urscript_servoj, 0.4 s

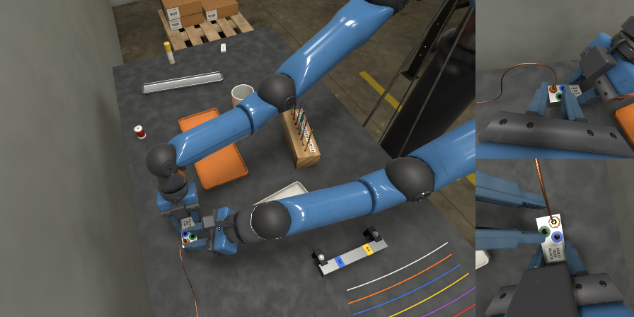R joints 6 63 32 15 -89 -67, 763 -227 35, 13 24 -96, 88 -47 0, 40. L joints -24 50 49 23 -47 153, 778 -169 78, 60 -58 -56, -69 -72 0, 29. Torso joints 552. Base. Camera 812 93 714, -35 -47 -81, -75 66 -6
servoj([0.1006, 1.0918, 0.5585, 0.2582, -1.5460, -1.1767]) # right
rq_move(147) # right
servoj([-0.4243, 0.8688, 0.8566, 0.3965, -0.8144, 2.6691]) # left
rq_move(176) # left
set_torso([0.552])
set_base([0.000, 0.000, 0.0000])

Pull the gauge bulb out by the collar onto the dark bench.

servoj([0.1006, 1.0943, 0.5518, 0.2582, -1.5423, -1.1786]) # right
rq_move(251) # right
servoj([-0.4302, 0.9524, 0.6678, 0.4348, -0.7239, 2.6069]) # left
set_base([0.000, 0.000, 0.0003])
